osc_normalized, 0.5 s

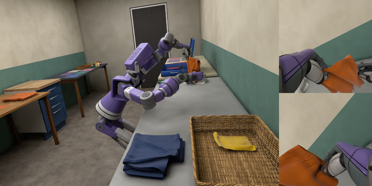R 669 -58 272, 25 96 -9, 97 -26 0, 0, tips 17 44 122, 21 57 126, 4 57 125, -13 51 121. L 593 7 388, 23 9 -97, -87 -43 -25, 0, tips 17 -44 122, 21 -58 125, 4 -57 124, -12 -54 121. Base. Camera 561 -1602 608, -23 93 -28, 97 20 -12

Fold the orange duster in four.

[0.148, -0.013, 0.149, -0.105, 0.017, 0.070, 1.00, 0.000, 0.000, 0.000, 0.000, 0.000, 0.000, 0.000, 0.000, 0.000, 0.000, 0.000, 0.000, 0.000, 0.000, 0.000, 0.000, 0.000, 0.000, 0.99, 0.000, 0.000, 0.000, 0.000, 0.000, 0.000, 0.000, 0.000, 0.000, 0.000, 0.000, 0.000, 0.000, 0.000, 0.000]
